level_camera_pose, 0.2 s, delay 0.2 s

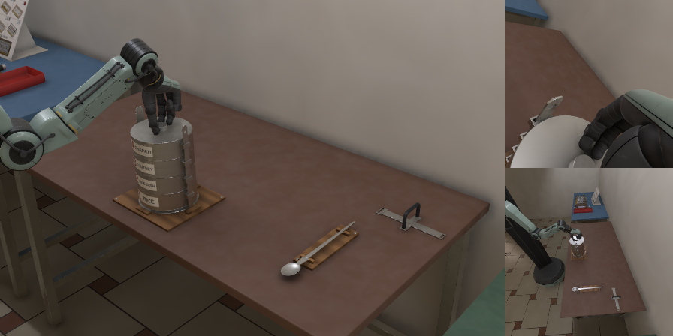R -261 753 1593, 0 100 0, 28 0 96, 44, tips 19 23 149, 31 86 150, 8 87 150, -13 50 76. Base. Camera 999, -1 49 87, 100 2 0
R435688648500600500528500596044t500500500i500500500m500500500r500500500 B500500500

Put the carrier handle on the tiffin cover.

R435681648500600500528500596045t500501500i500501500m500502500r500499504
